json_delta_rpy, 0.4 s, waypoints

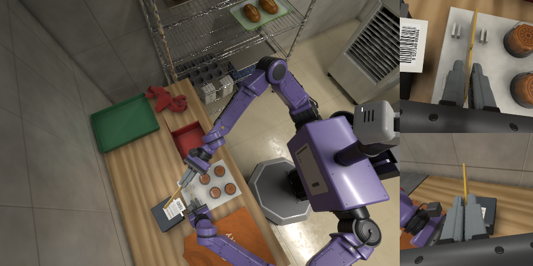R 648 -48 260, 73 61 -31, 64 -76 1, 6. L 637 13 49, 17 -67 -73, -97 -25 0, 13. Base. Camera 554 105 1083, -1 -39 -92, -98 20 -7

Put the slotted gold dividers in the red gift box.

{"right": {"position": {"x": -0.3, "y": 0.6, "z": 0.2}, "grip": 0.00}, "left": {"position": {"x": 1.3, "y": -2.3, "z": -0.3}, "rotation": {"roll": 1.0, "pitch": 0.1, "yaw": 0.1}}}
